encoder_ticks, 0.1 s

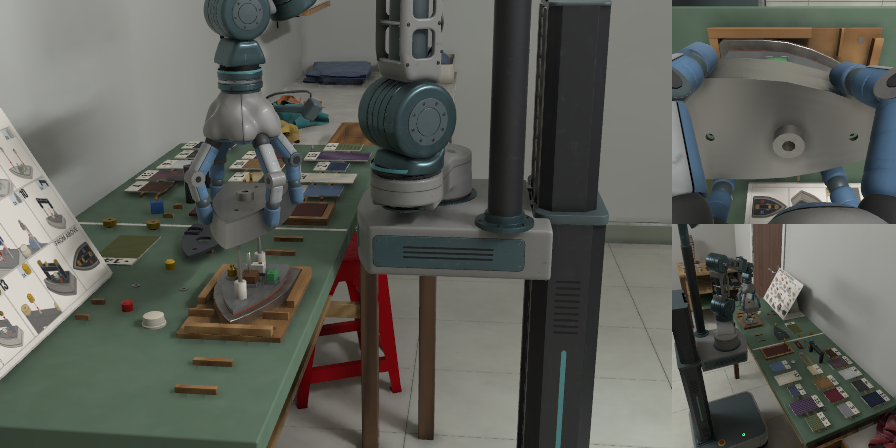R joints -80 41 -9 126 1 63 -8, 299 326 147, 0 -1 -100, 70 71 0, 125, tips 0 -82 158, 62 0 158, 0 62 158, -83 0 159. Torso joints 580. Base. Camera -12 1470 493, 15 -94 -31, -99 -15 -2
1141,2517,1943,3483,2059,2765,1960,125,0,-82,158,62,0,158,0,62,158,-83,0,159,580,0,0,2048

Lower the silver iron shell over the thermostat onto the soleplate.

1141,2517,1944,3490,2059,2758,1960,110,0,-66,161,35,3,154,1,35,155,-58,3,162,580,0,0,2048
